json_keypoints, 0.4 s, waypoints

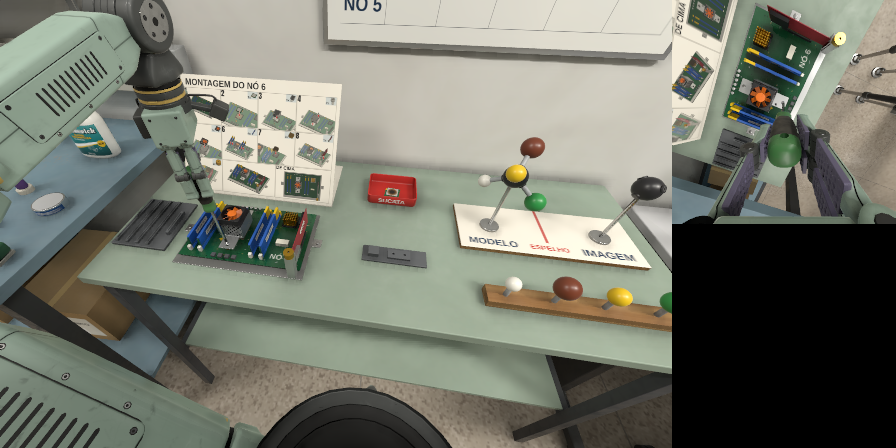R 617 323 204, 0 0 -100, -92 -39 0, 31. Base. Head 9 46. Camera 236 12 529, 69 10 -72, 15 -99 0
{"arm": {"points": [617.4, 323.0, 323.8, 640.4, 332.8, 203.6, 593.2, 313.1, 203.9]}, "base": [0.0, 0.0, 0.000], "head": [0.151, 0.800]}

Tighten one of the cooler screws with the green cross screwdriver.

{"arm": {"points": [616.4, 317.9, 323.1, 620.0, 338.6, 203.2, 611.8, 297.7, 203.1]}, "base": [-0.1, -0.2, 0.000], "head": [0.145, 0.798]}
